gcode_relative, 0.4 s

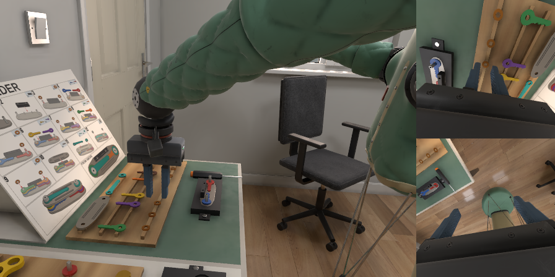R 537 84 1114, 0 0 -100, 0 -100 0, 110. L 650 479 866, 0 0 -100, 97 26 0, 23. Base. Camera 359 993 1190, 31 -89 -32, -94 -34 4

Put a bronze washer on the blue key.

T2 G91 G1 X-0.1 Y0.3 Z-14.2
